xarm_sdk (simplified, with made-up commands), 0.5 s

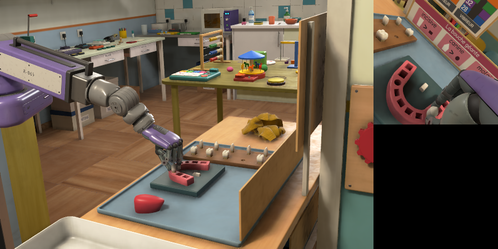R 632 -214 60, 6 1 -100, 97 -23 6, 0, tips 15 39 121, 16 64 122, 7 33 70, -8 29 64, -17 31 56. Base. Camera 786 -1348 539, -9 95 -30, 100 8 -5
arm.set_servo_cartesian([632.3, -213.7, 60.3, 176.6, -1.3, 76.8])
arm.set_gripper_position(0)
arm.move_thumb(15.5, 38.5, 120.7)
arm.move_index(15.6, 64.0, 122.3)
arm.move_middle(6.7, 32.8, 70.1)
arm.move_ring(-7.6, 28.7, 64.1)
arm.move_little(-16.9, 30.5, 56.4)
base.move(0.0, 0.0, 0.0)

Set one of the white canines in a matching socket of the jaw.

arm.set_servo_cartesian([632.6, -213.6, 58.7, 176.5, -1.4, 76.8])
arm.move_thumb(15.2, 36.4, 121.0)
arm.move_index(15.6, 65.1, 122.4)
arm.move_middle(6.7, 32.8, 70.0)
arm.move_ring(-8.6, 28.7, 64.2)
arm.move_little(-16.4, 30.5, 57.1)
base.move(0.1, -0.1, 0.0)
